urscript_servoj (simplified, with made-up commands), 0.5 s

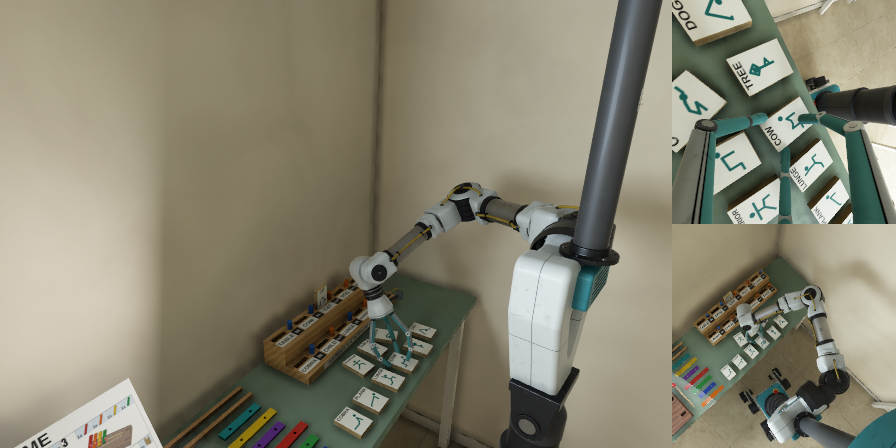R joints 89 30 -117 102 105 -76 -64, 429 -128 24, -41 -9 -91, -61 77 20, 57, tips 0 -36 200, 27 16 200, -31 21 200. Torso joints 392. Base. Camera -147 762 847, 64 -68 -35, -73 -68 0
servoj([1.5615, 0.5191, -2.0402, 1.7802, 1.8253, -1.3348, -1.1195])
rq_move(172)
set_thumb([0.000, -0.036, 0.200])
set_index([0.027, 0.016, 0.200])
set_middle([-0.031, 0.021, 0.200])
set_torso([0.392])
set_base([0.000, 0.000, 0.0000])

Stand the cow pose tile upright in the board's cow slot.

servoj([1.5579, 0.5198, -2.0421, 1.7808, 1.8220, -1.3311, -1.1190])
rq_move(212)
set_thumb([0.000, -0.021, 0.196])
set_index([0.012, 0.007, 0.195])
set_middle([-0.015, 0.007, 0.195])
set_base([0.000, 0.000, -0.0001])
